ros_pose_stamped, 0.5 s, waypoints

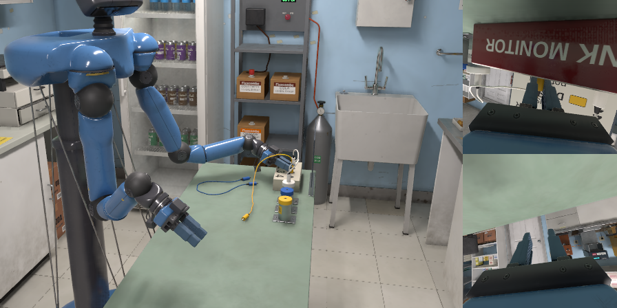R 459 -439 160, 81 -17 -57, 21 98 0, 34. L 664 362 78, 86 -38 -33, 41 91 1, 14. Base. Camera 751 -1561 815, -17 93 -34, 98 18 1
right_pose: {position: {x: 0.4592, y: -0.4389, z: 0.1598}, orientation: {x: 0.092, y: 0.880, z: -0.048, w: 0.464}}
right_gripper: {position: 0.0336}
left_pose: {position: {x: 0.6638, y: 0.3618, z: 0.0775}, orientation: {x: 0.170, y: 0.796, z: -0.118, w: 0.568}}
left_gripper: {position: 0.0143}
base: {forward: 0.0000, left: 0.0000, turn_left: 0.000}

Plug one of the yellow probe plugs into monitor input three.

right_pose: {position: {x: 0.4596, y: -0.4384, z: 0.1592}, orientation: {x: 0.095, y: 0.883, z: -0.048, w: 0.457}}
left_pose: {position: {x: 0.6641, y: 0.3618, z: 0.0772}, orientation: {x: 0.171, y: 0.796, z: -0.121, w: 0.567}}
left_gripper: {position: 0.0343}
base: {forward: -0.0003, left: 0.0001, turn_left: 0.000}
